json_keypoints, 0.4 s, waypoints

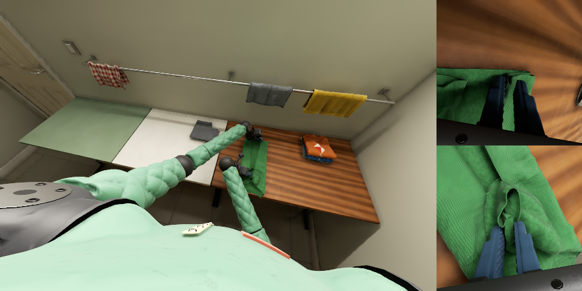R 569 -69 35, 23 -66 -72, -30 -75 59, 13. L 871 -126 28, 21 -63 -75, 1 -77 64, 12. Base. Camera 134 18 897, 57 14 -81, 24 -97 0
{"right": {"points": [542.1, 9.7, 121.8, 574.5, -56.5, 25.7, 564.5, -81.5, 45.3]}, "left": {"points": [845.4, -50.5, 118.1, 871.0, -137.9, 38.4, 870.8, -113.3, 17.8]}, "base": [0.0, 0.0, 0.000]}

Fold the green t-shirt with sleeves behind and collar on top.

{"right": {"points": [543.0, 12.1, 123.4, 575.9, -52.8, 26.2, 564.8, -80.5, 48.0]}, "left": {"points": [845.2, -48.2, 120.6, 870.7, -137.3, 42.1, 870.3, -107.9, 17.9]}, "base": [-0.3, 0.1, 0.001]}
